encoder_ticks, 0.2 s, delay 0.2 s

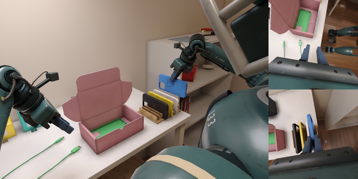R joints 66 62 -42 110 -111 95 35, 510 -330 169, 49 2 -87, 3 -100 0, 10. L joints 64 46 -35 94 -81 104 -45, 476 210 166, -1 -54 -84, -100 1 1, 24. Torso joints 264. Base. Camera 4 331 485, 70 -58 -42, -64 -77 -2
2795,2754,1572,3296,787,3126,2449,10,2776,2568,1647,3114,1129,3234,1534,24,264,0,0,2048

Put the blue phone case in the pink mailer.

2839,2657,1563,3296,860,3129,2269,8,2776,2569,1647,3114,1129,3233,1534,24,264,0,0,2048
